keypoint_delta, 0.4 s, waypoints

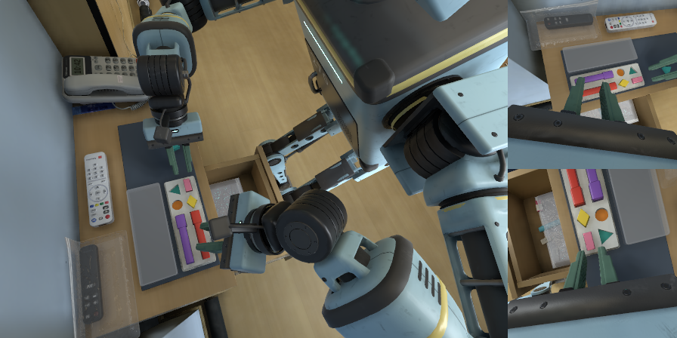R -94 538 267, 12 89 -43, -96 -1 -29, 19. L -21 454 93, -64 76 6, 10 0 100, 25. Base. Camera 721, 12 88 45, 99 -14 0

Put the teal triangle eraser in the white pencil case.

R475510618488470444486471458 L500500501500500499500500499 B500500500
